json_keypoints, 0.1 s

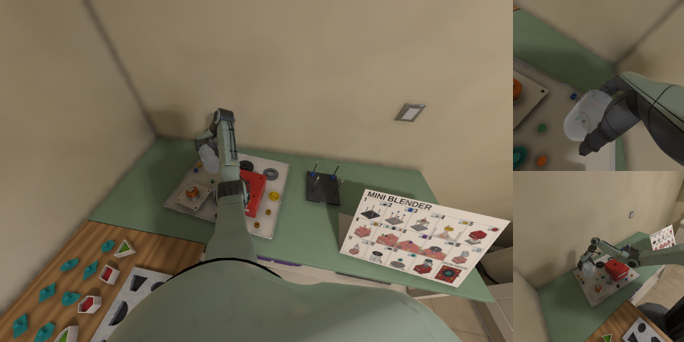R 809 -138 145, 0 0 -100, 83 56 0, 115, tips 20 -11 148, 30 127 149, 9 124 150, -14 48 79. Base. Head -29 49. Camera 98 -37 773, 57 -31 -76, -48 -88 0
{"arm": {"points": [809.5, -137.4, 265.2, 753.3, -175.5, 145.4, 865.6, -100.2, 145.0], "thumb": [19.6, -11.1, 148.0], "index": [30.5, 126.8, 148.6], "middle": [8.5, 124.1, 150.1], "ring": [-13.7, 48.4, 79.3]}, "base": [0.0, 0.0, 0.000], "head": [-0.499, 0.861]}

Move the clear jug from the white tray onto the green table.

{"arm": {"points": [809.9, -137.1, 264.9, 760.6, -170.6, 144.9, 859.4, -104.3, 144.8], "thumb": [19.2, -7.3, 149.1], "index": [30.5, 126.2, 149.5], "middle": [8.5, 114.1, 150.1], "ring": [-13.7, 48.4, 78.8]}}
